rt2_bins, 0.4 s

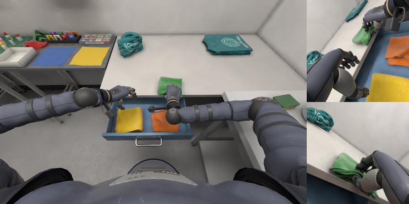R 544 -94 850, 61 -6 -79, 78 -8 62, 5, tips 16 41 122, 21 60 125, 4 61 125, -12 58 122, -27 60 109. L 450 128 888, 16 -14 -98, -73 65 -21, 68, tips 15 -5 125, 21 -88 125, 4 -88 125, -13 -89 122, -27 -87 110. Base. Head 0 56. Camera 121 0 1375, 56 0 -83, 0 -100 0

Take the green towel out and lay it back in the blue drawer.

0 130 127 126 127 123 128 191 127 114 132 128 137 130 128 133 129 128 136 128 128 135 128 128 128 128 128 128 128 74 128 128 128 128 128 128 128 128 128 128 128 128 128 128 128 128 128 128 128 128
